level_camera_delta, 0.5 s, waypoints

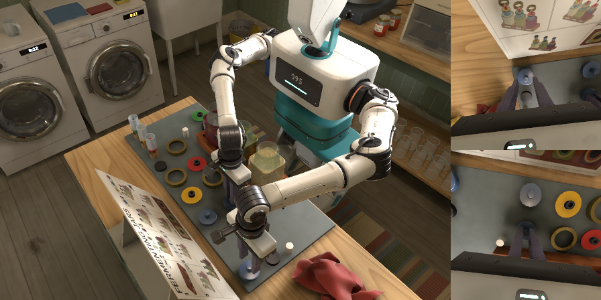R -10 899 659, 0 100 0, -60 0 80, 15. L 35 867 428, 0 100 0, -60 0 80, 39. Base. Camera 1824, -2 72 69, 100 3 0

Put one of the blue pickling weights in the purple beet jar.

R498377518500500500485 L500500500 B500500500
